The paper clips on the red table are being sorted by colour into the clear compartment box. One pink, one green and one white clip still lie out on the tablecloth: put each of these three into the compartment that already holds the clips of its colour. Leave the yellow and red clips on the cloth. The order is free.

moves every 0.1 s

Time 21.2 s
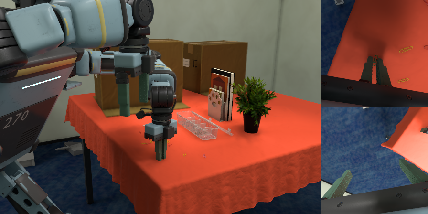C516 R488551424501600500530499595110e437509368 L504616490499600499572501569010e492545565

hold
hold
hold
L489502490
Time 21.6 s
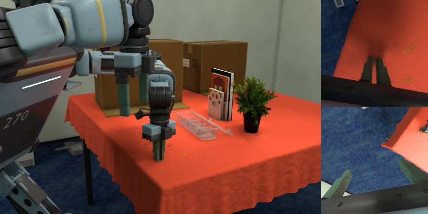C516 R488551424501600500530499595110e437509368 L503616489499600499574502567010e493545565

L479502481e506498482
L479502481e506498481
L485502486500498500500e504501486
L489502490500485500500
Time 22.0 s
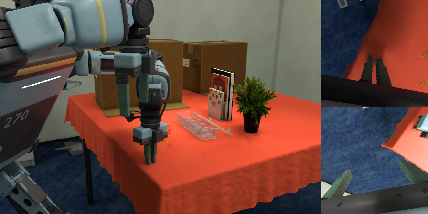C516 R489551424501600500530499595110e437509368 L496616482499600499573501569011e495544558

L492502492501472501500
L496502494501465501500
L498502494500464501500
L499502494500464500500
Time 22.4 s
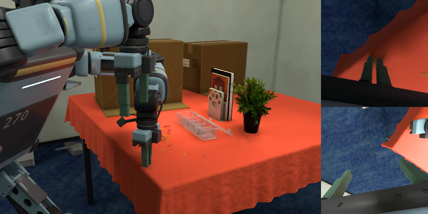C516 R488551424501600500530499595110e437509368 L493616479500600499539501592010e495546555

L500502494501464500500e502501493
L501502493501463501500
L501502494500463501500
L502502494500464500500
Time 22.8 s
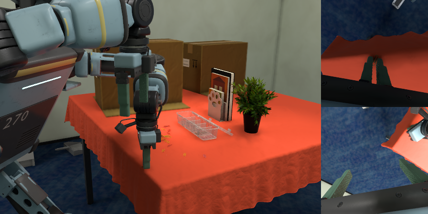C516 R489551424501600500530499595110e437509368 L493616476500600499479501598010e496548553

L503502495500467500500
L502502497500479500500
hold
hold
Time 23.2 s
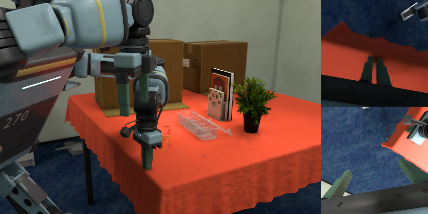C516 R489550424501600500530499595110e437509368 L494616474501600499450501586010e496549551

hold
L499499500500502501510
L497497498501505501500e501495497
L490498494
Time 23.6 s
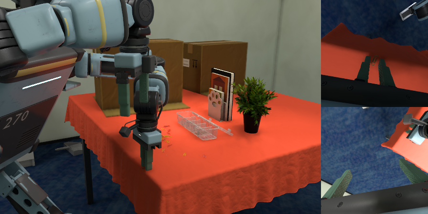C516 R489551424501600500530499595110e437509368 L493615474500600500453500588020e496548550

L484500491
L488503494
L497504498
hold
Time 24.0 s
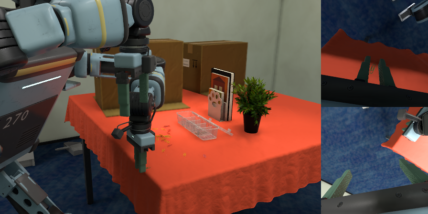C516 R489551424501600500530499595110e437509368 L488616472500600500453500588020e496549548

L501501500
L501501500500500500487
hold
hold
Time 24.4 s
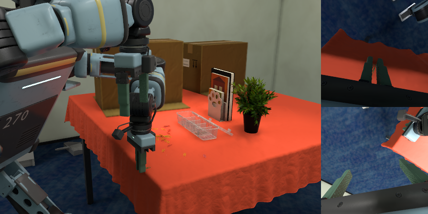C516 R489551424501600500530499595110e437509368 L489617472500600500454500589007e496549548

hold
hold
hold
L500486502
L501472505500501500500
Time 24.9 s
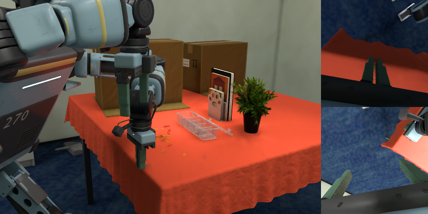C516 R489551424501600500530499595110e437509368 L489612472500600500454500589007e496548548

L510469517e498479520
L520475531500502500500
L528483539
L531491541500502500500
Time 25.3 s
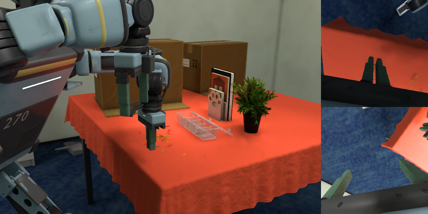C516 R489550424501600500530499595110e437509368 L499603486500600500456500590007e494541561

L531495542
L531496542500501500500e485495533
L531497542500502500500
L532497543500502500500
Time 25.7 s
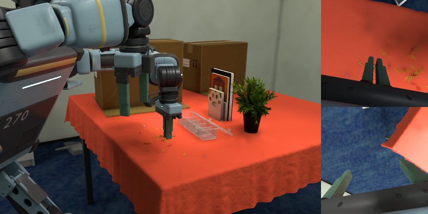C516 R489551424501600500530499595110e437509368 L513601505499600500458500591007e488540576

L532497543
L531496542500501499500
L531497542500502499500e489497515
L531499543500502500500e491497512
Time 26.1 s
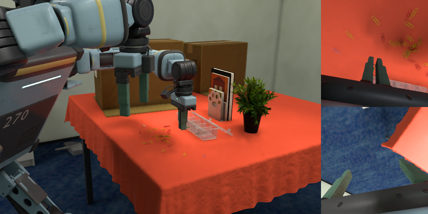C516 R489550424501600500530499595110e437509368 L525600521500600500460500592007e482540585

L532502543500502500500e493499509
L531504542
L529504539501501499500
L526505537501502499500
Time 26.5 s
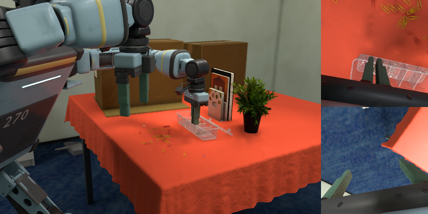C516 R489551424501600500530499595110e437509368 L540601542499600500462500593007e479540588

L522504530
L516503522
L509502511
hold
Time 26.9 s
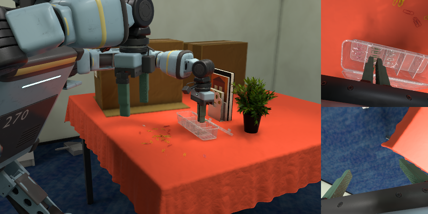C516 R489551424501600500530499595110e437509368 L546602549499600500463500593007e480541588

L500500500
hold
L500502500
L498512500
L495523501
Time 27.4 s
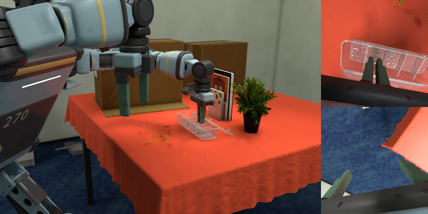C516 R489551424501600500530499595110e437509368 L546603549500600500463500593007e480542588

L496527501e499506501
L499523500
L501514499
L500507500500500500505
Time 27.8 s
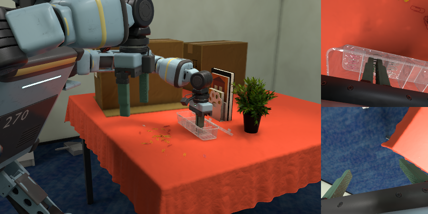C516 R489551424501600500530499595110e437509368 L545614550500600500463500593007e480545588

L500503500
hold
hold
hold
L500483500
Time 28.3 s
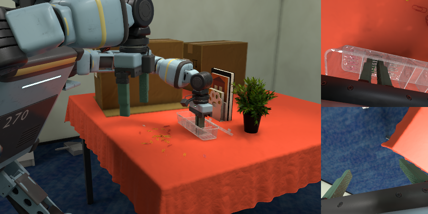C516 R489551424501600500530499595110e437509368 L545615550500600500463500593012e480545588

L500467500
L500464499500505500500
L500470496500511500500
L500479491500515500500
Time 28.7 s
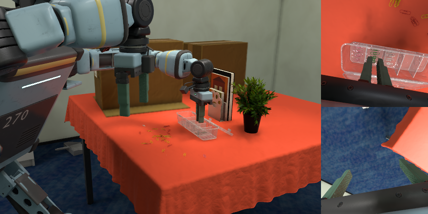C516 R488551424501600500530499595110e437509368 L545602549500600500468500595012e479541589

L500487486500517500500e504493495
L500493483500518500500e507494492
L499497481500519500503
L499499480500518500500
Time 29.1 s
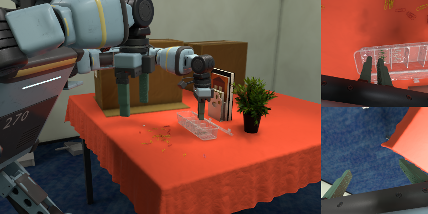C516 R489551424501600500530499595110e437509368 L545597543500600500494500600013e481539586

L500500480500518500500
L500501481500518500500
L500501481500518500500
L500501481499518500500
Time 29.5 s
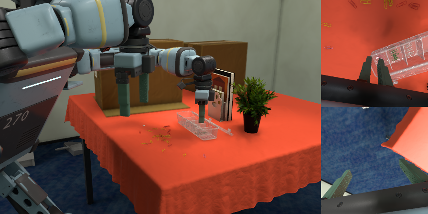C516 R489551424501600500530499595110e437509368 L545597533500600500526500597015e484539581

L500501480499518500500
L499501480500518500500
L499501480500518500500e507497488
L500501481500518500500
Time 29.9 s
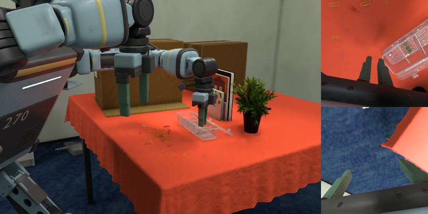C516 R489551424501600500530499595110e437509368 L544598524499600500552500586015e487539576

L500500481500518499503
L499502480500518499500
L500503481500518500500
L500504481500518500500
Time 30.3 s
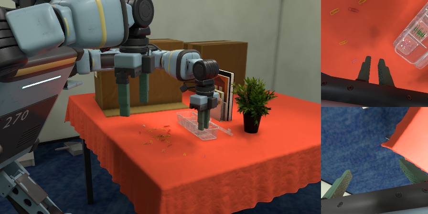C516 R489551424501600500530499595110e437509368 L544598516500600500573500568018e490540571

L500505481500518500500
L500506481500518500500
L500507482499518500500e505501488
L500508482499518500500e505500487
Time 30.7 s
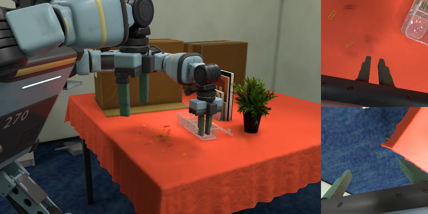C516 R489551424501600500530499595110e437509368 L544601507499600500589501545018e493541565

L500508483500518499500
L499509483500518499500
L499510483500518500500
L500510483500518500500
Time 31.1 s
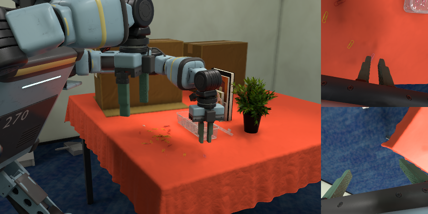C516 R489551424501600500530499595110e437509368 L543605500500600500598500518018e494543559

L500509485500516500500
L500505490500510500500
hold
hold
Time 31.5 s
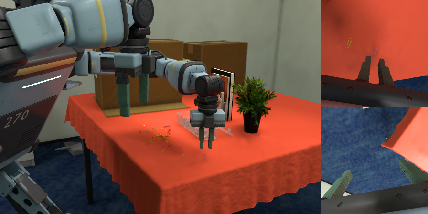C516 R489551424501600500530499595110e437509368 L543607495500600500600500502018e495544555

hold
hold
L499509503
L499517505
L499519504500499500500
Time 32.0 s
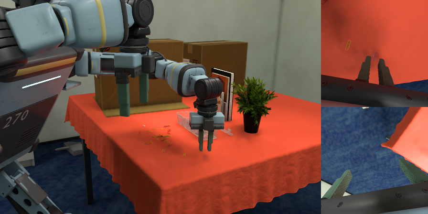C516 R489551424501600500530499595110e437509368 L543611496499600500600501502018e495546556

L500516501
L500511500
L500506500
hold
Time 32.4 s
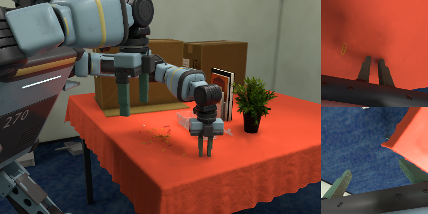C516 R488550424501600500530499595110e437509368 L543616497500600500600500503018e495548556

L500502500500500500492
hold
hold
hold
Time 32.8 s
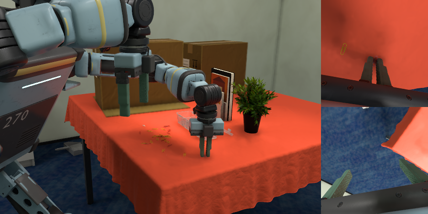C516 R488551424501600500530499595110e437509368 L543616497500600500600500503010e495548556

L499502500500494500500e501498499
L499502500500482500500
L499502500500473501500
L500502501500471501500
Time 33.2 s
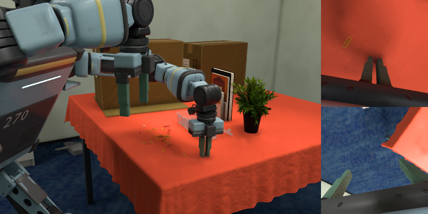C516 R488551424501600500530499595110e437509368 L543616497500600500595500532010e495548556

L495502498500478501500
L485502493499491502500
L475502488499500502500e499498505
L469502485500502501500e498497506
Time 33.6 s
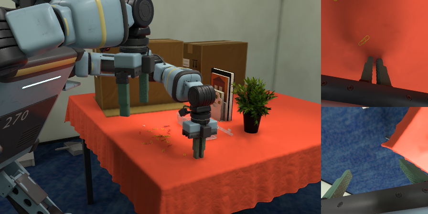C516 R488551424501600500530499595110e437509368 L535616493499600499590501543010e495548557

L465502484500503501500e499499504
L463502483500503501500
L463502484
L464502484500501501500
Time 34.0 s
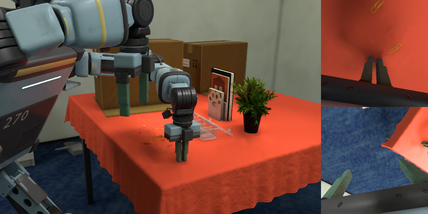C516 R488551424501600500530499595110e437509368 L522616487499600500592501540010e494548558

L463502484500502501500
L464502485
L469502487
L475502490500501501500e501500496
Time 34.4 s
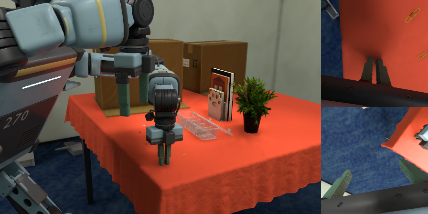C516 R489551424501600500530499595110e437509368 L506616480499600500592501538010e495549556

L483502493e501499496
L493502497e500501499
L498502499
hold
hold
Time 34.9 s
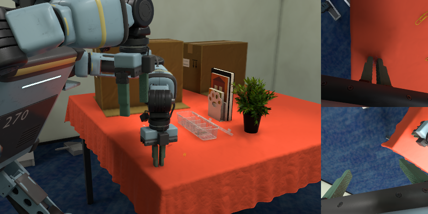C516 R488551424501600500530499595110e437509368 L503616479499600500593501538010e495548555

hold
hold
L492502497
L484502494500497501500
L485502493500484500500
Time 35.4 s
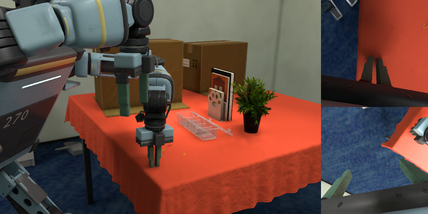C516 R489551424501600500530499595110e437509368 L499616477499600500592501539010e495549554

L491502495500470500500e501501496
L493502495500464501500
L495502494501462501500
L496502493501462501500
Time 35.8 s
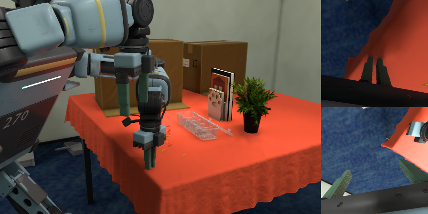C516 R488550424501600500530499595110e437509368 L496616474499600500556501583010e496550552

L497502493500463500500
L498502493500462500500e501502494
L499502493500462501500
L501502493500462501500
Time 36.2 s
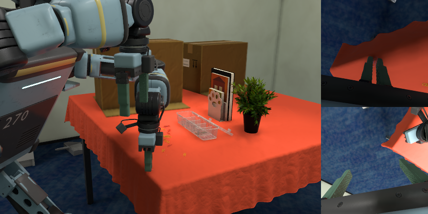C516 R488551424501600500530499595110e437509368 L495616472500600499509501600010e496551549

L502502493501462500500
L503502493501463500500
L503502493500465500500
L502502496500478500500e500501497
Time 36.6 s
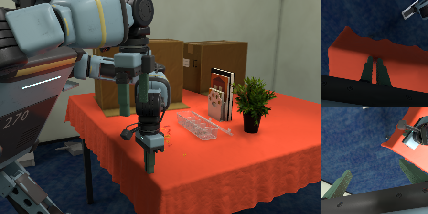C516 R488551424501600500530499595110e437509368 L496616469500600500455501589010e496554546

L501502499
hold
hold
L501501500499500501510
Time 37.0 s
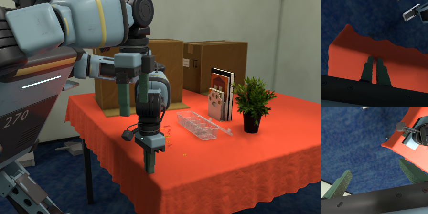C516 R488551424501600500530499595110e437509368 L496616468500600500449500586011e496553545

L500499499500503501500
L497497499501505500500
L491498495500504500500
L486500493
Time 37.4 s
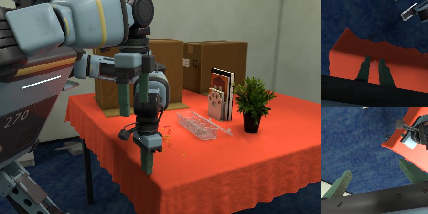C516 R489551424501600500530499595110e437509368 L493615467499600500454500589020e496553544

L490503495
L498504498
L501503500
L501501501
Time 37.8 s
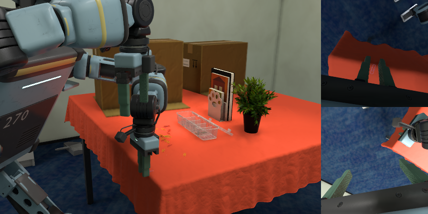C516 R489551424501600500530499595110e437509368 L491617466500600500454500589020e496554543

hold
hold
L500501500500500500487
hold
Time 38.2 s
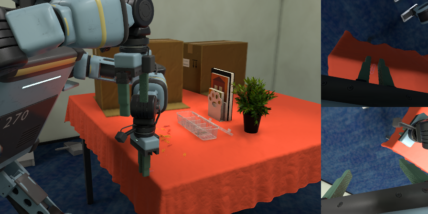C516 R489551424501600500530499595110e437509368 L491617466500600500454500589010e496555543

hold
L500500500
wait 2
L500486501
L501472504
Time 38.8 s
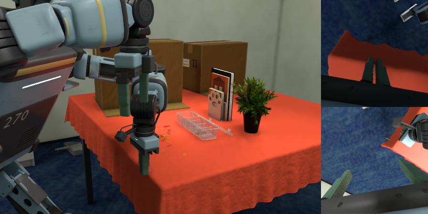C516 R489551424501600500530499595110e437509368 L491614466499600500454500589007e496554543

L510470516500501500500
L520475528500502500500e498481527
L528483536500502500500
L531490539
